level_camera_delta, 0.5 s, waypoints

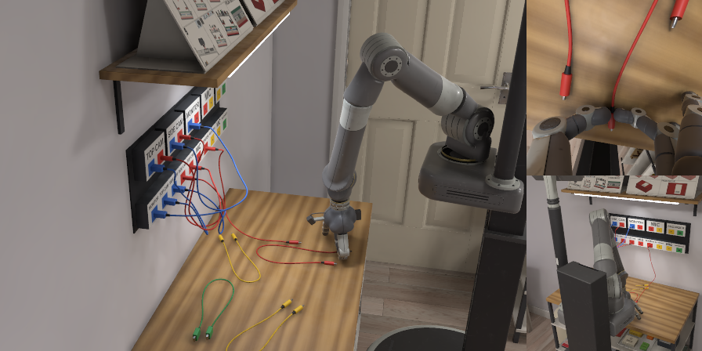R 253 1070 1710, 8 99 8, -7 -7 99, 3, tips 0 -17 156, 30 113 166, 0 9 159, -30 107 170. Base. Camera 1852, 0 42 91, 100 -1 0

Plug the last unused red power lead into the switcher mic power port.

R500489501500500500497t500517491i500490507m500472481r500490505
